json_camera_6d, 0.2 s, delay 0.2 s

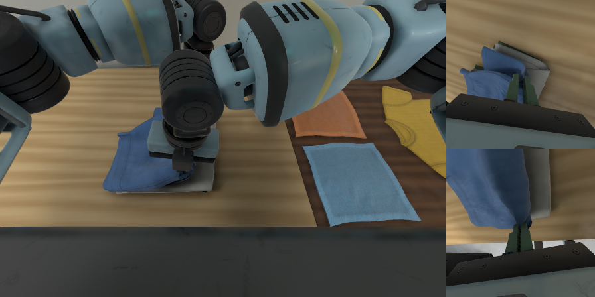R -90 40 373, -25 51 82, 97 12 21, 4. L -91 -154 500, -25 52 82, 97 13 22, 10. Base. Head 0 58. Camera 1253, 0 -53 -85
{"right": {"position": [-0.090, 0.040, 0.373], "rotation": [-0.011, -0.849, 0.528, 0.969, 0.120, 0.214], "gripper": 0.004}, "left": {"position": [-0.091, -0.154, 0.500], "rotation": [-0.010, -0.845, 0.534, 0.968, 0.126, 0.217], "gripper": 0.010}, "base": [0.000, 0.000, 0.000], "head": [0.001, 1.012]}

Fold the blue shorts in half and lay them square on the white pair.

{"right": {"position": [-0.068, 0.049, 0.391], "rotation": [-0.011, -0.848, 0.530, 0.956, 0.146, 0.253], "gripper": 0.000}, "left": {"position": [-0.069, -0.145, 0.517], "rotation": [-0.011, -0.844, 0.536, 0.955, 0.151, 0.257], "gripper": 0.006}, "base": [0.000, 0.000, 0.000], "head": [0.001, 1.010]}
